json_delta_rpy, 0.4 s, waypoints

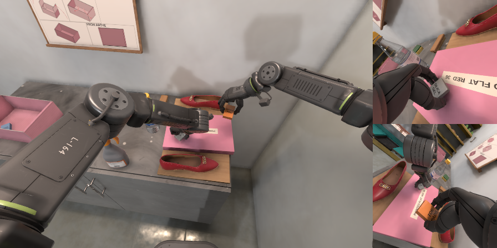R 586 -150 984, 0 0 -100, 28 96 0, 31, tips 14 16 104, 20 60 106, 5 59 105, -9 36 47, -18 35 43. L 565 35 852, 0 0 -100, -66 -75 0, 39, tips 13 -13 105, 20 -66 106, 5 -64 105, -8 -34 55, -18 -33 50. Base. Head 2 51. Camera 131 0 1467, 62 2 -78, 3 -100 0

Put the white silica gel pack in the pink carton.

{"right": {"position": {"x": -9.7, "y": 47.3, "z": 93.3}, "rotation": {"roll": -0.1, "pitch": 0.0, "yaw": -6.6}, "grip": 0.20, "thumb": {"thumb_x": 1.1, "thumb_y": 12.1, "thumb_z": -2.1}, "index": {"index_x": -0.7, "index_y": -6.3, "index_z": -1.2}, "middle": {"middle_x": 0.5, "middle_y": -5.7, "middle_z": -1.4}, "ring": {"ring_x": -0.2, "ring_y": 0.2, "ring_z": -0.2}, "little": {"little_x": 0.4, "little_y": 0.0, "little_z": -0.1}}, "left": {"position": {"x": 0.0, "y": 0.0, "z": 6.2}, "grip": 0.21, "thumb": {"thumb_x": 0.1, "thumb_y": -5.8, "thumb_z": 0.0}, "index": {"index_x": 0.0, "index_y": 8.6, "index_z": 0.0}, "middle": {"middle_x": 0.0, "middle_y": 7.7, "middle_z": 0.0}, "ring": {"ring_x": 0.0, "ring_y": 0.0, "ring_z": 0.1}, "little": {"little_x": 0.0, "little_y": -0.1, "little_z": 0.6}}, "base": {"forward": 0.0, "left": 0.1, "turn_left": 0.0}, "head": {"pan": 0.0, "tilt": -0.1}}
